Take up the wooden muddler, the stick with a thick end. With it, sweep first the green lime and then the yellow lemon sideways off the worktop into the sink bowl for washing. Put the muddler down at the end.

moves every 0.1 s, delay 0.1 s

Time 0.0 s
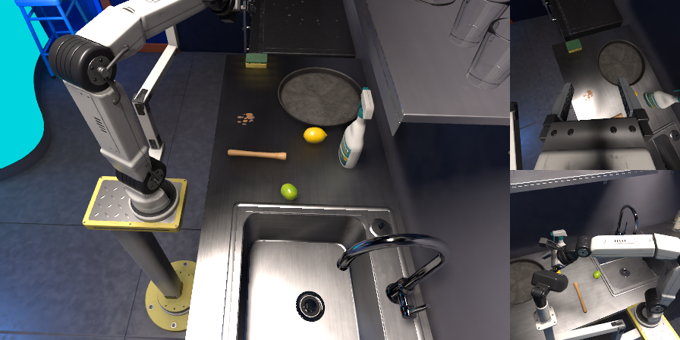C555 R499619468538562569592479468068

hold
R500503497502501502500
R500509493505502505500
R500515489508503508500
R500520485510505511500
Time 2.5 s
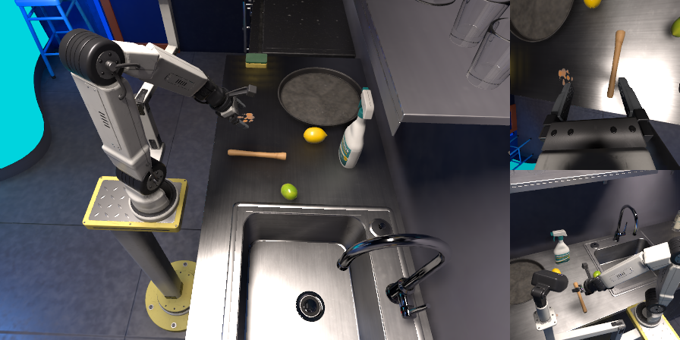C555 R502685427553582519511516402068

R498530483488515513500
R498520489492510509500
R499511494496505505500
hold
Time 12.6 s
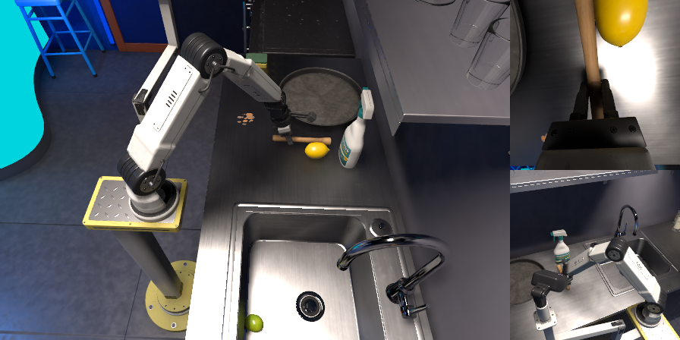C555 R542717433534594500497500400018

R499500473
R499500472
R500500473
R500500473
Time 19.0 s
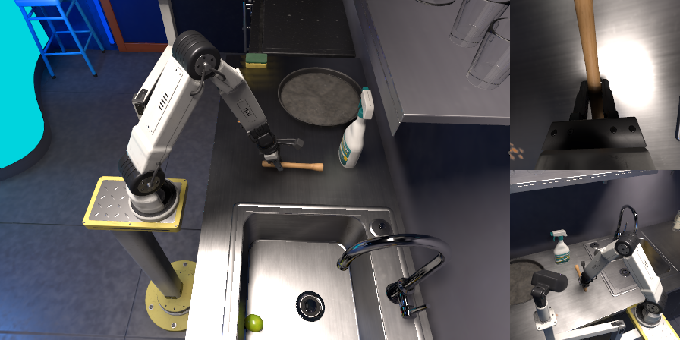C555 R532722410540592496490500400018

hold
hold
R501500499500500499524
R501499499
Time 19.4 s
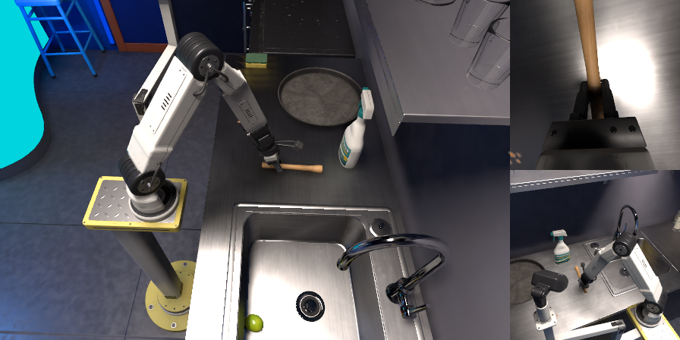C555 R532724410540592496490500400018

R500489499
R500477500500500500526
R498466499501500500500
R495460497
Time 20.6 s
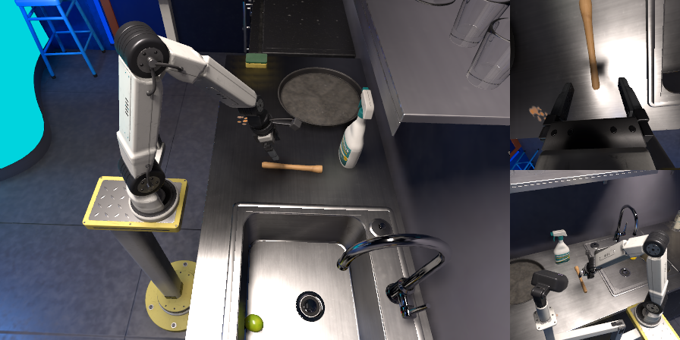C555 R527696407541591501490505401068

hold
hold
hold
hold
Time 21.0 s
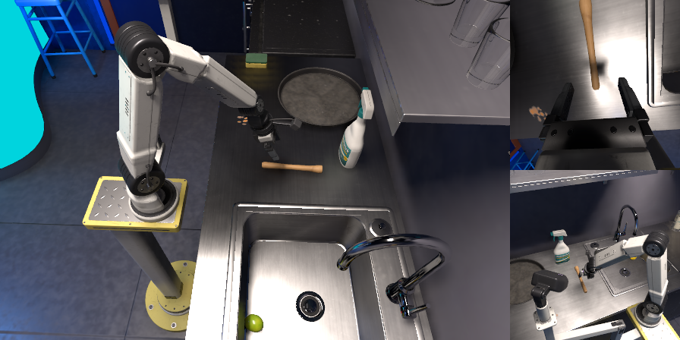C555 R527696407541591501490505401068

hold
hold
hold
hold
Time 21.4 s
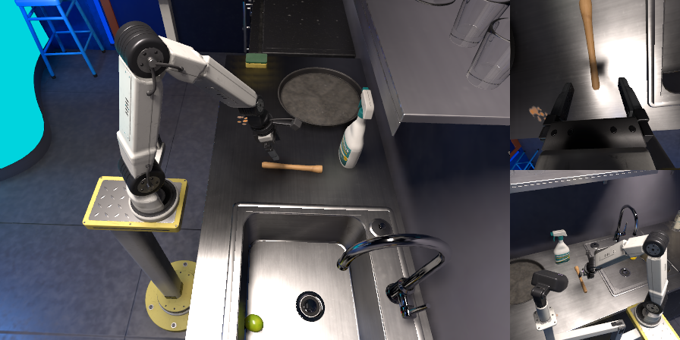C555 R527696407541591501490505401068

done
